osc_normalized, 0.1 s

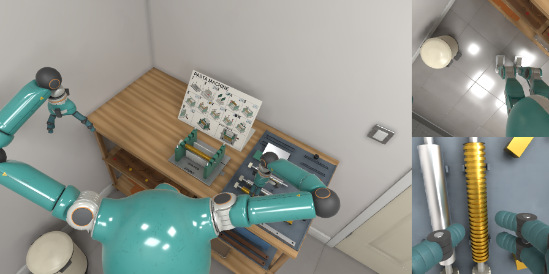R 246 -428 76, -4 3 -100, -81 58 5, 28, tips 0 -23 145, 12 22 146, -12 22 146. L 331 330 408, 0 0 -100, 0 -100 0, 126, tips 0 75 145, 12 -74 147, -12 -74 147. Base. Camera -384 -96 1249, 63 -7 -78, -4 -100 6

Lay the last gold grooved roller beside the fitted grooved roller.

[0.004, 0.004, -0.051, 0.000, 0.000, 0.000, 0.55, 0.000, 0.000, 0.000, 0.000, 0.000, 0.000, 0.000, 0.000, 0.000, 0.000, 0.000, 0.000, 0.000, 0.000, 0.000, -1.00, 0.000, 0.000, 0.000, 0.000, 0.000, 0.000, 0.000, 0.000, 0.000, 0.000, 0.000, 0.000]
